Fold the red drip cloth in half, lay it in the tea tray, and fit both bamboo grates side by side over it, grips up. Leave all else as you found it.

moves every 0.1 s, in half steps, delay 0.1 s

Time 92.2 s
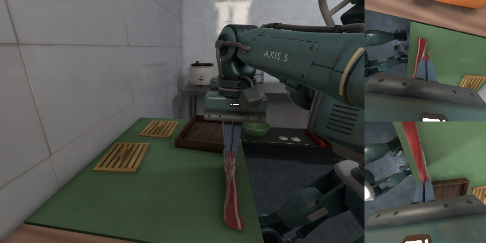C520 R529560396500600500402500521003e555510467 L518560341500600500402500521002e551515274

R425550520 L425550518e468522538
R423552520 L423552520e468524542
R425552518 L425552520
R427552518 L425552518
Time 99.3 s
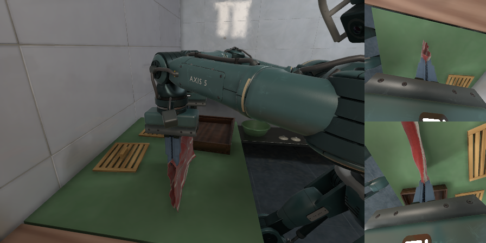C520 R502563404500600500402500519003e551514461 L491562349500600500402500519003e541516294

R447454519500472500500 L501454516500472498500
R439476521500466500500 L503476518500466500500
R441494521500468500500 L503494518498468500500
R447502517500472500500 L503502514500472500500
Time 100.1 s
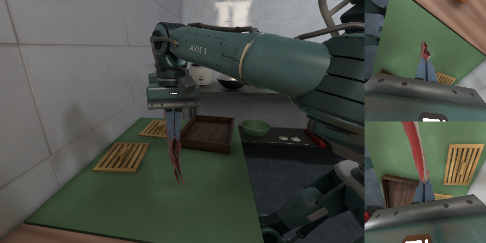C520 R484555410501600500401501485003e546515449 L492554355500600500401500485003e540513299

hold
hold
hold
hold
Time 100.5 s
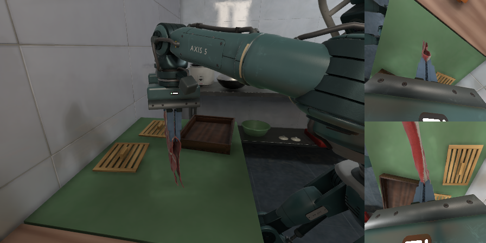C520 R484555410500600500401500484003e547515450 L492554355500600500401500485003e540513298

hold
hold
B499498496
B499493483
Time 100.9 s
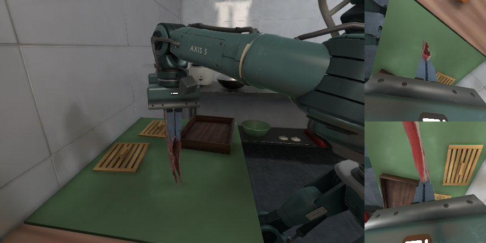C520 R484555410500600500401500485003e547515450 L492554355500600500401500485003e540513299

B499485465
B499479449
B499475441
B499476443
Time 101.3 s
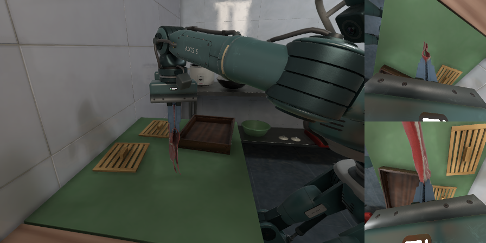C520 R488555428500600500400500493003e554514462 L492554372500600500400500494003e535513312

B499481454
B500488471
B500494486
B501494484
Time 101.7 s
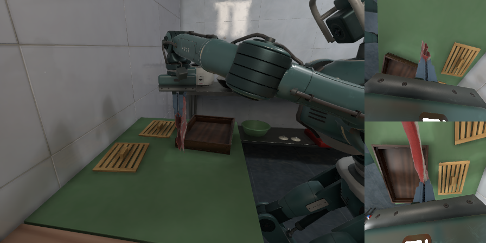C520 R498555456500600500400500507003e568515480 L494554400500600500400500507003e528513334

B503488468
B504480451
B504476442
B504476442
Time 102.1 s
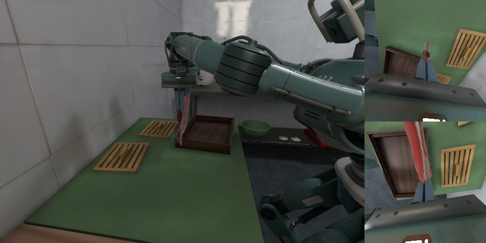C520 R505555471500600500401500516003e577514489 L496554416500600500401500516003e524513347

R500498498 B504480451
B503487468
L498500498
hold
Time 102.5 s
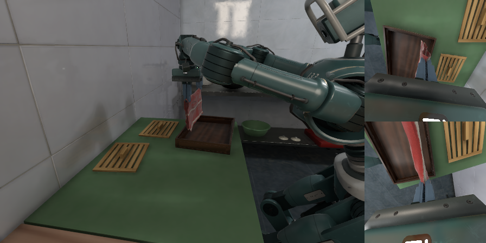C520 R520555498500600500405500530003e594515505 L503554445500600499405500530003e521513372

hold
hold
hold
hold
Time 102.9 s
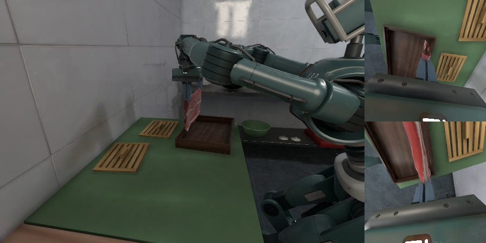C520 R519555496500600500404500530003e593515504 L502554443500600500405500530003e521513371

hold
hold
hold
hold
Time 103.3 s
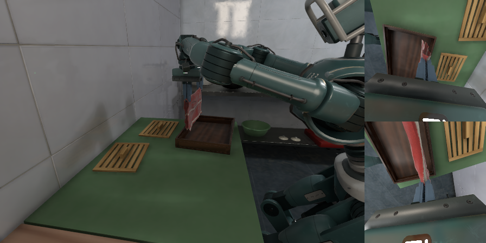C520 R519555497500600500404500530003e593515504 L502554443500600500405500530003e521513371

hold
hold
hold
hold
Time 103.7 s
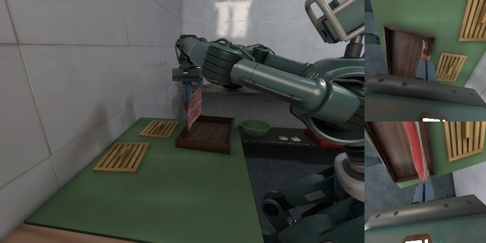C520 R519555497500600500404500530003e593514504 L502554443500600500405500530003e521513371

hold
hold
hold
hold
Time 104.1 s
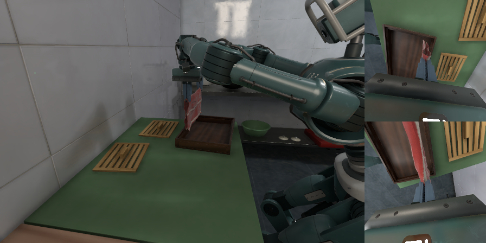C520 R519555497500600500404500530003e593515504 L502554443500600500405500530003e521513371

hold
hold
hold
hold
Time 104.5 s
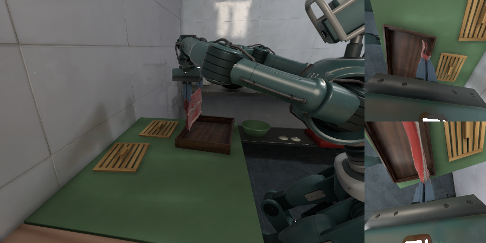C520 R519555497500600500404500530003e593515504 L502554443500600500405500530003e521513371

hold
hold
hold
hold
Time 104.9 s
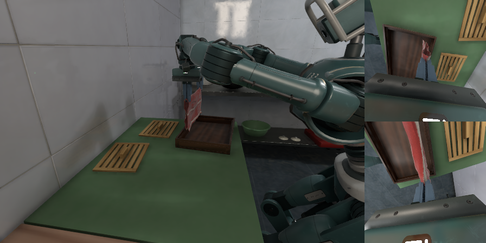C520 R519555497500600500404500530003e593515504 L502554443500600500405500530003e521513371

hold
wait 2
R500512500 L500512500
R500526500 L500526500
R500546502 L500546502
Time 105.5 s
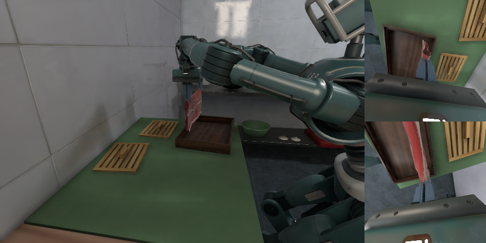C520 R519557497500600500404500530003e593516505 L502557443500600500405500530003e520514371

R504558502 L502558502
R514564497500500502500 L514564497502500502500
R526562493502500506500 L526562491502500506500
R539556488504500508500 L539556488502500508500e493512472
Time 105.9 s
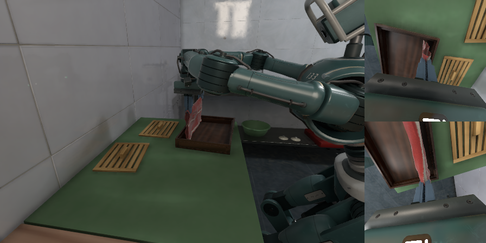C520 R521569496499600500405499530003e595520509 L504568443499600501405499530003e519519370

R545552486504500508500 L545552486504500508500
R547552484501500510500 L549550484504502508500
R547550484501500510500 L549552482504500508500
R549550484502500508500 L549552484504500508500
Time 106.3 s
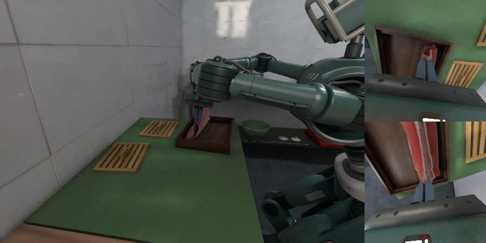C520 R531580494492600503405491530003e604524518 L514579440492600503405492530003e517522364

R549552484504500508500 L547550482504500508500
R547550484504500508500 L547550484502500508500
R547550484502500508500 L549550484502500508500e498506498
R545544484502500508500 L545544484502502506500e500506504
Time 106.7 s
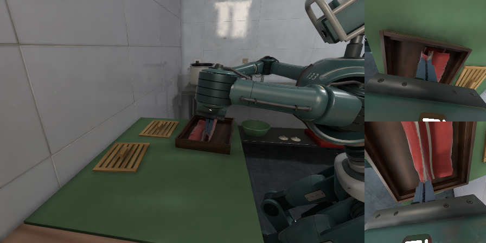C520 R542592490485599505406484529003e615529526 L525592437485599505406484529003e516526362

R541536486502500506500 L541534486502502506500
R535526488 L535526488502500504500
R528518491500500502500 L528516491
R524510493 L522510493
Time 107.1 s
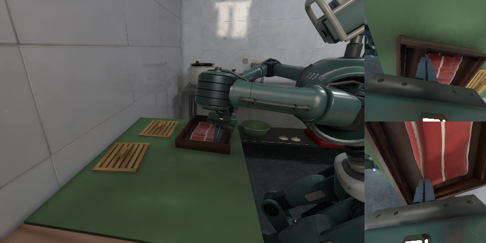C520 R549598488482598506406481529003e619531528 L532597434481598506407480530003e516527362

R520506495 L520506493
Re506494502 L512504495
R504502498 L504500498
L500500500
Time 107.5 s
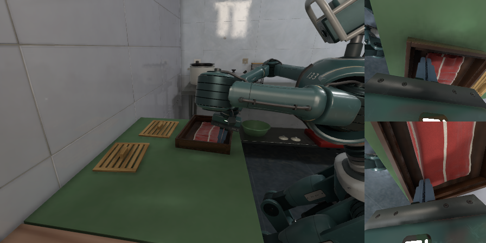C520 R552599487481598506406480529003e622531529 L535598433481598506407480530003e516528363

hold
R500498500500500500519 L500500500500500500520
hold
hold
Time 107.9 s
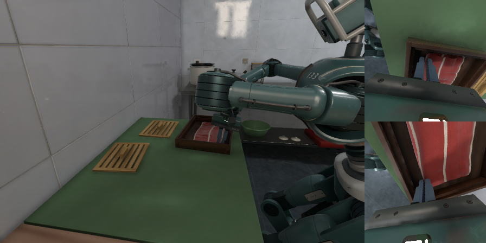C520 R552599487481598506406480529012e622531529 L535598433481598506407480530017e516528363

hold
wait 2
L500498500
R502490500 L502488500
R502476500 L502476500
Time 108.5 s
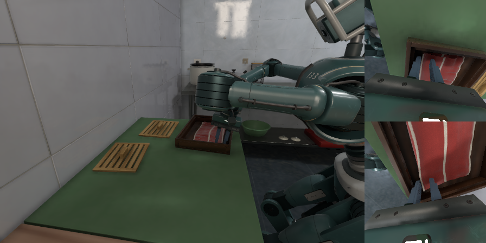C520 R552599487481598506406480529022e622531529 L535598433481598506407480530023e516527362

R504460498500500498500 L504462498
R506450498498500496500 L504450498498500496500
R510432501497500490500 L498432496497496490500
R520420505497500486500 L490420494495492486520
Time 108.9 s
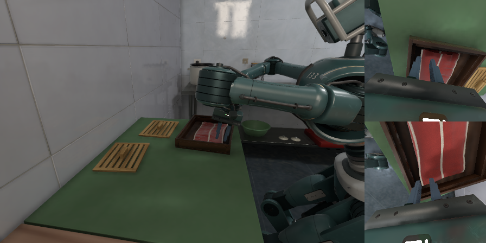C520 R554590487483598505406482529022e623526529 L536589433483598505406483530023e517523361

R542426510497500486500 L471428483497482486500
R565444519497500488500 L451446474499474488500
R579462524497500490500 L439466469499466490500e504490456
R583474526496500492500e577494514 L437478469498464492500e504492460
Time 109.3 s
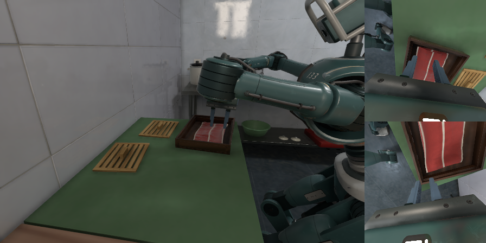C520 R562576489491600503405491530022e629522530 L530576429492600502402492518043e517520355

R585480526498500492500 L436484467498464494500
R583480524498500492500 L438486467498466496500
R575482524498500494500 L439486469498466496500
R565484521498500494500 L447486475500470496500
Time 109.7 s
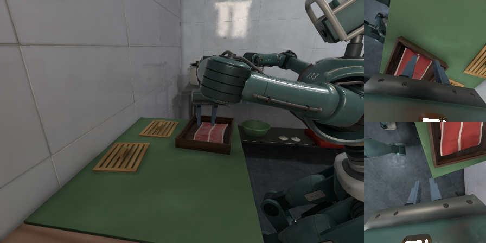C520 R581571495497600501405497530022e650523533 L515571422498600500401498490043e518519346

R549490514 L463490482500480496500
R532494510 L477494489500488498500
L488498493
R504498502500500498500
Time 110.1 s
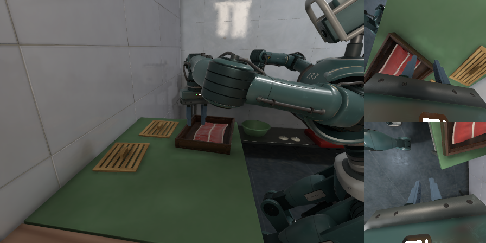C520 R590569498499600500404499530022e657525533 L508569418500600500403500476043e519520343

R500500500
L502500500500500500500
B500500499
B501498492
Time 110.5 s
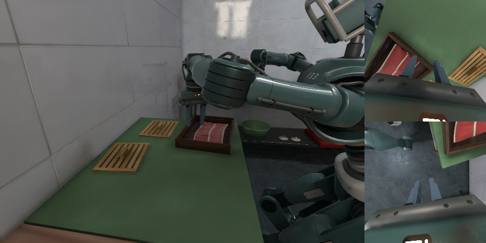C520 R590569498500600500404500530022e657525533 L508569418500600500403500476043e519520343

B503496478
L500500502 B505492462
B507489448
B508486438
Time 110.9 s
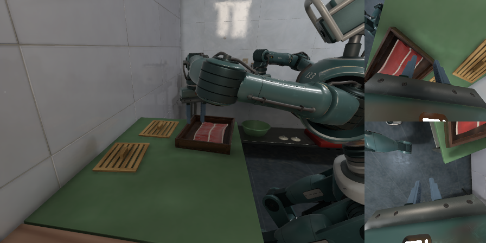C520 R598569504500600501407500537022e669525533 L510569430500600500401500484043e514520358

B509485431
B509484427
B508484429
L500500500 B508485433
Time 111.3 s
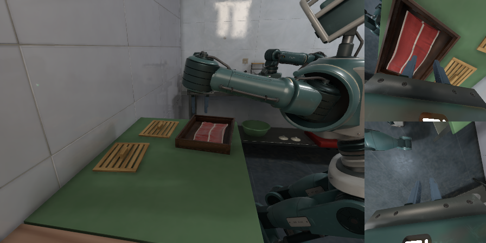C520 R620569516500600500417500555022e696525530 L519569462500600500400500504043e508520391

B507487440
B506490453
B504493467
B502497483
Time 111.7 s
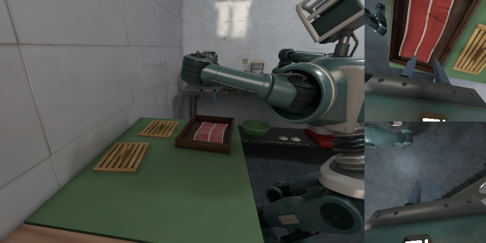C520 R638569522500600500426500567022e712525526 L530570484500600500402500519043e508520412

hold
hold
hold
hold
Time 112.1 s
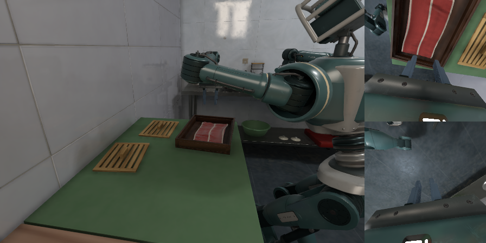C520 R641569523500600500428500569022e716525524 L532569487500600500402500522043e508520416

L498500500
L488504499
L474508501
L450512499
